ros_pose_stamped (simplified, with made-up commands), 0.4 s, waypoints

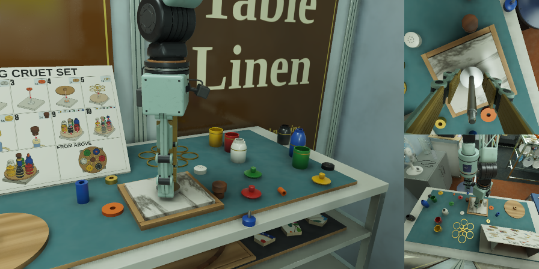R 771 211 59, -1 0 -100, -87 50 0, 53. Camera 174 451 381, 83 -45 -32, -47 -88 3
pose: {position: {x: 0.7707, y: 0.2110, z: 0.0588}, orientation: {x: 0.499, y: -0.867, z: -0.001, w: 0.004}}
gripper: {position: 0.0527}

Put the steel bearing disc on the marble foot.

pose: {position: {x: 0.7707, y: 0.2109, z: 0.0548}, orientation: {x: 0.499, y: -0.867, z: 0.000, w: -0.001}}
gripper: {position: 0.0677}
